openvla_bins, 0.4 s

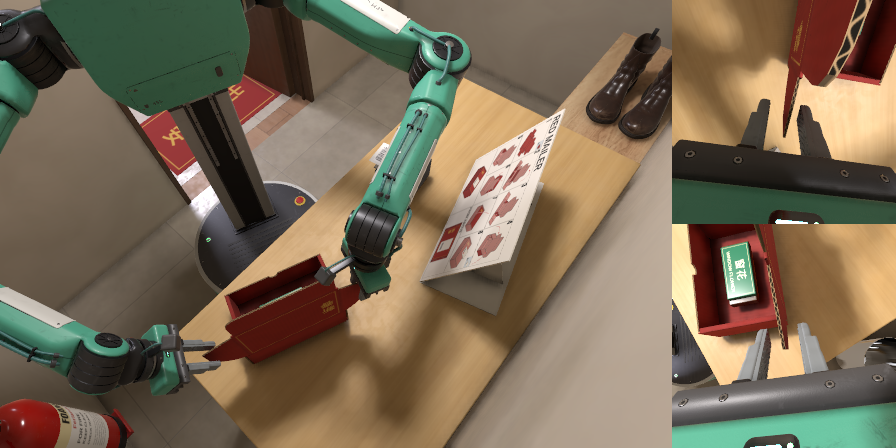R -244 255 821, 59 19 78, 40 77 -49, 30. L 48 126 857, -5 55 83, -40 -77 49, 30. Base. Camera 994, -8 -50 -86

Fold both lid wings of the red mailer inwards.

128 129 128 128 129 127 26 128 128 128 129 128 128 26 128 128 128
